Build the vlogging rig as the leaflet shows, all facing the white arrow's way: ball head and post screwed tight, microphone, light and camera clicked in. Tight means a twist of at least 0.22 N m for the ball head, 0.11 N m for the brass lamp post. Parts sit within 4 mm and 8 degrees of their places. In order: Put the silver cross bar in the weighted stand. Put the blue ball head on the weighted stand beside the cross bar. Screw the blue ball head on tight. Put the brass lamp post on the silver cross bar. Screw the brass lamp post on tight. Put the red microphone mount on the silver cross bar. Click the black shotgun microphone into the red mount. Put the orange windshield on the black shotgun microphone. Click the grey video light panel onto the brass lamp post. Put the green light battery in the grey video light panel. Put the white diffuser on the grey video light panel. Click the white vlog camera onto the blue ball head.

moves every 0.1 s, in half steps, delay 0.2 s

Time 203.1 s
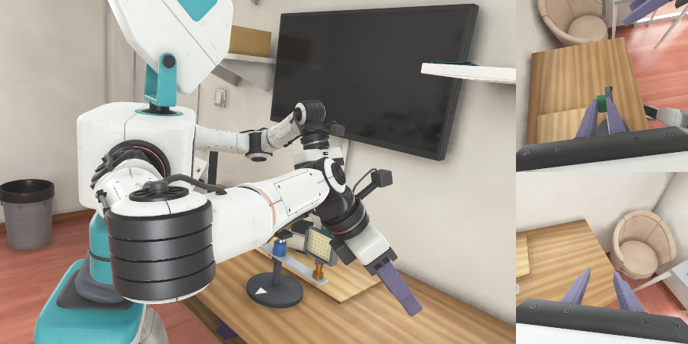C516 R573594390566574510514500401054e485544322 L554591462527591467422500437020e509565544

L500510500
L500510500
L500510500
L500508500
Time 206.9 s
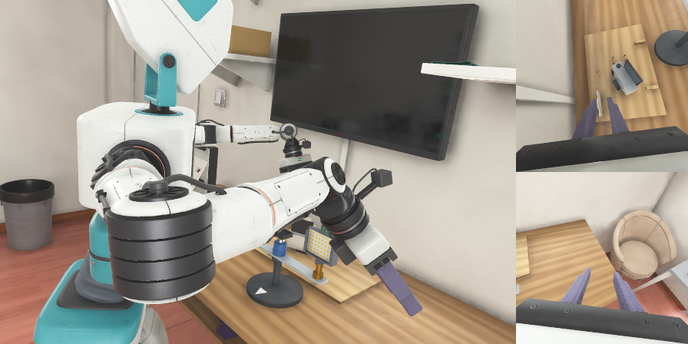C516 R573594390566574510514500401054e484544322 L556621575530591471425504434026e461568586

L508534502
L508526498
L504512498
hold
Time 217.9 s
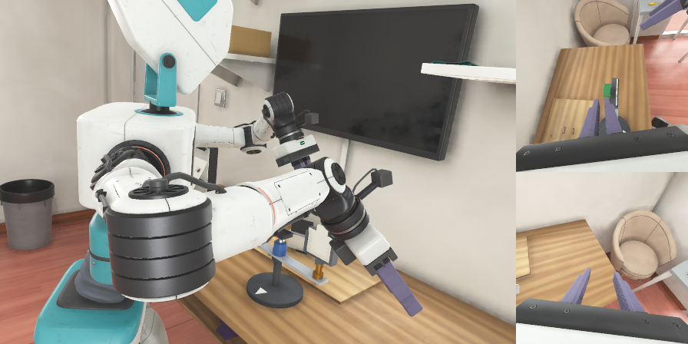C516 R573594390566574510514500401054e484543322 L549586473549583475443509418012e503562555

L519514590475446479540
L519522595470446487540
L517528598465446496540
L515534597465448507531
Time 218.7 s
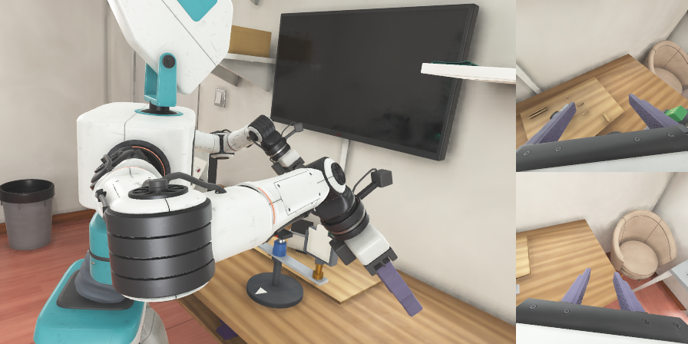C516 R573594390566574510514500401054e484543322 L556596513568573495520475405127e478574577

L499548569479458543500
L497552563483458545500
L498554559486460547500
L495558555490462548500
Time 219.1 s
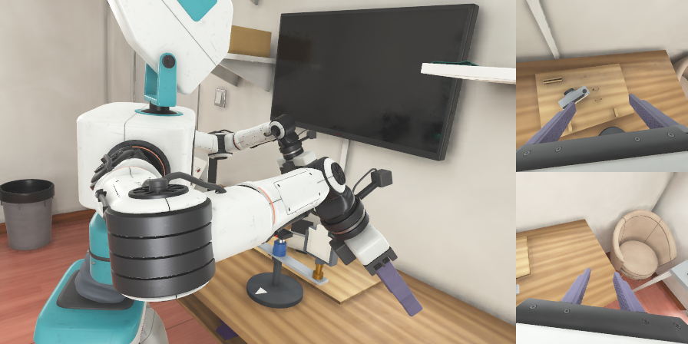C516 R573594390566574510514500401054e484543322 L556607529544590499557471424127e476575578

L495564555494462545500
L495568548497468537500
L498568538500476528500
L499562525503486515500
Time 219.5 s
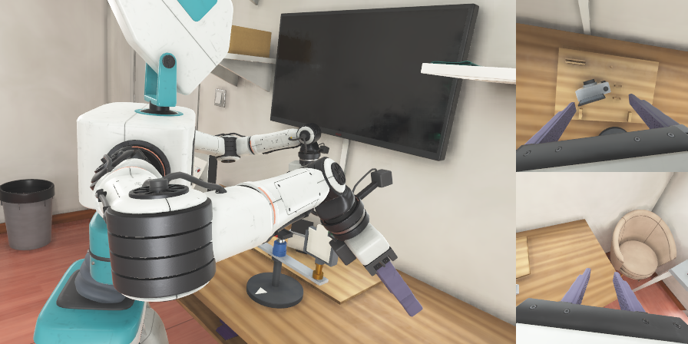C516 R573594390566574509514500401054e484543322 L555620541510599499584491446127e483576573

L500552512
L501534503
L502514501
hold
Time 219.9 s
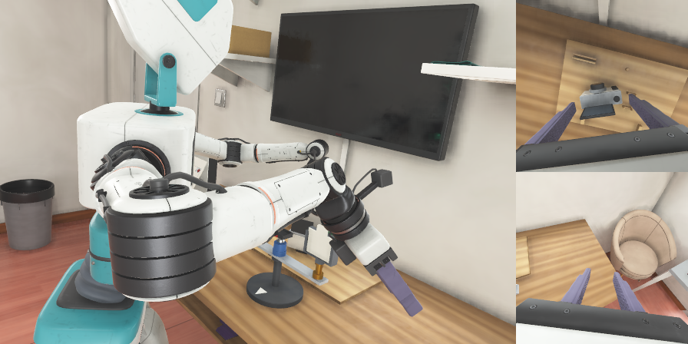C516 R573594390566574510514500401054e484543322 L555633546500600500589500453127e486579570

L500500500500500500500
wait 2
L497516501
L496532502
L496540502
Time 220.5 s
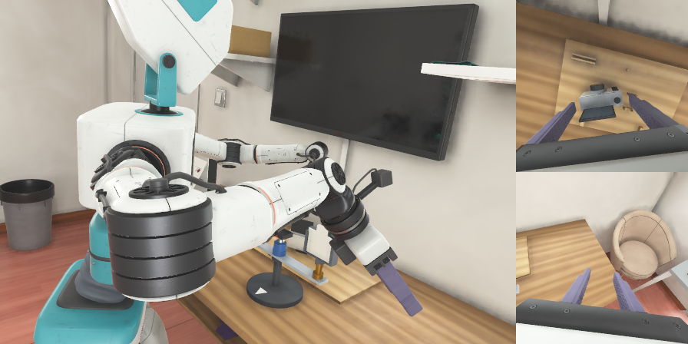C516 R573594390566574510514500401054e484543322 L555633546500600500589500453127e485580570

L499538502
L500538500
L501532498500498500500
L498520499
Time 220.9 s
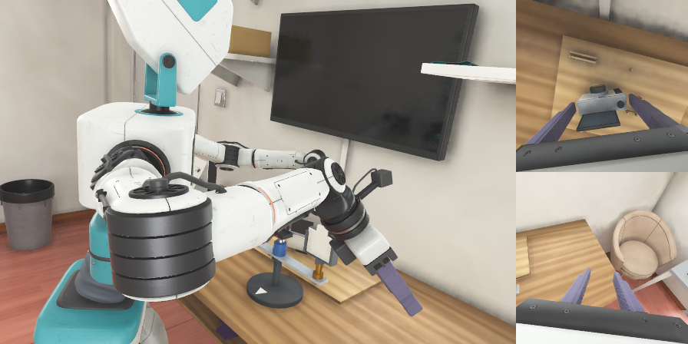C516 R573594390566574510514500401054e484543322 L555641546500600500589500453127e484582570

L500506500
hold
L502498501500500500460
L500498500500500500460
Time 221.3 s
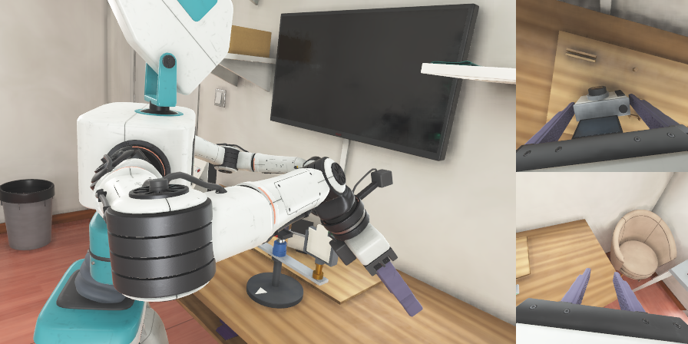C516 R573594390566574510514500401054e484543322 L555646546500600500589500454127e483584569

L500500500500500500460
hold
hold
L500500500500500500460
L500500500500500500490
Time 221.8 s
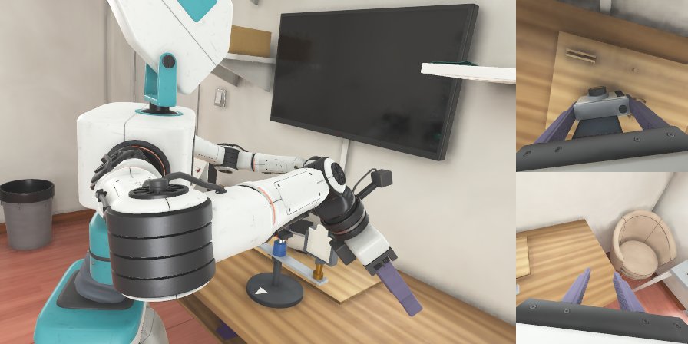C516 R573594390566574510514500401054e484543322 L555646546500600500589500454108e483584569

L500500500500500500490
L500500500500500500490
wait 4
L498474499
L498448496501504498500
L496424486501518491500
L494416475501534487500
L492420470504546481500
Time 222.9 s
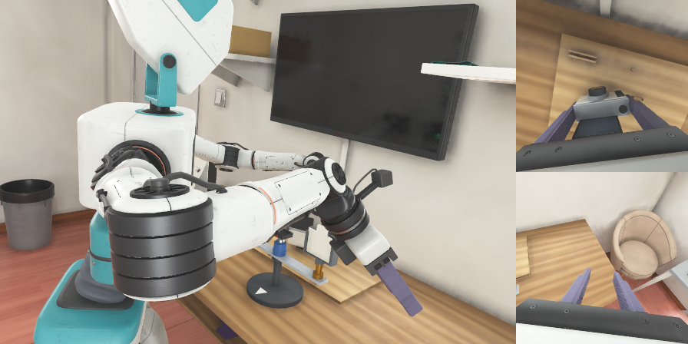C516 R573595390566574510514500401054e484543322 L554640546501600500588500453108e484582570

L493432465506556478500
L493442465510560478500
L492448467512560479500
L490454466514560480500
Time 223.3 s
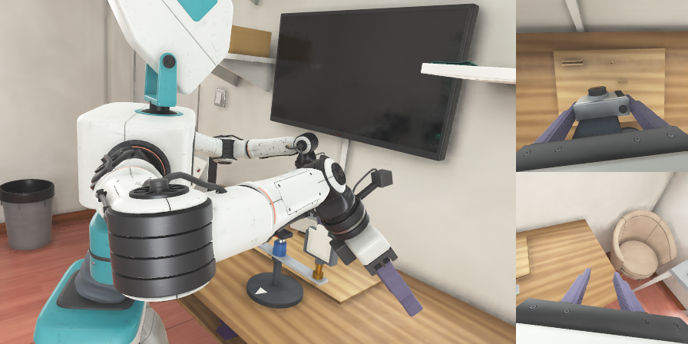C516 R573594390566574510514500401054e484543322 L553624540515599501568491427108e480577575

L491458464516560481500
L489460463519560483500
L489462463521560484500
L488466465523558485500
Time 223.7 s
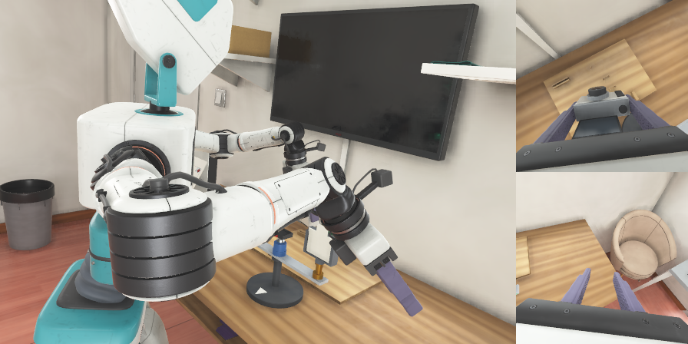C516 R573594390566574510514500401054e484543322 L551614532531595501526493404108e477574578

L486468464526558487500
L486470461527560490500
L486470461527560493500
L483474462527558497500
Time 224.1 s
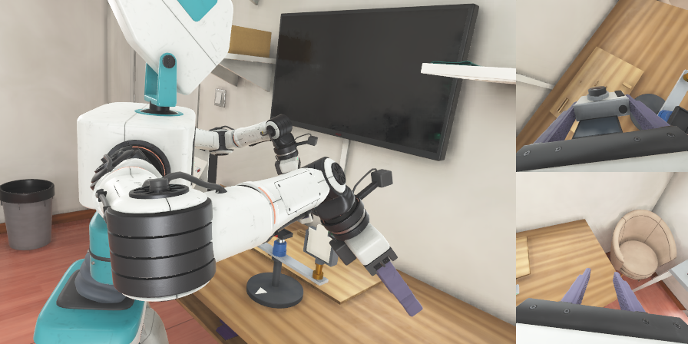C516 R573594390566574510514500401054e484543322 L548607524542591502482510402108e477571578

L483474462528558500500
L484476460528558503500
L481480461530558504500
L481482461528558507500e532470482
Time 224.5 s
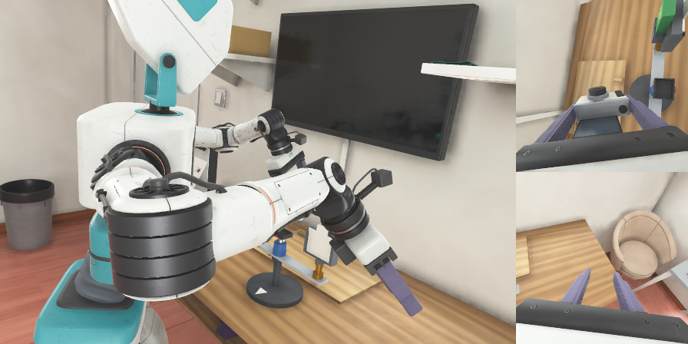C516 R573594390566574510514500401054e484543322 L545601516545589501442530424108e481568577

L481482461526558511500e528452484
L480482463524560514500e527450481
L478486462521560515500e526452480
Re499502502 L477488463520558517500e525458478
